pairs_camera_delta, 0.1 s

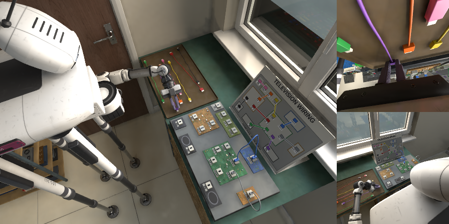R 46 -30 1186, 32 92 22, 93 -35 9, 14. Base. Camera 1006, -11 -54 -83

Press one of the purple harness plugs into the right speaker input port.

position x=+1 y=-9 z=-26 rotation rx=+3.1 ry=-1.3 rz=+0.5 grip=-14 | base forward=+0 left=+0 turn_left=+0.0
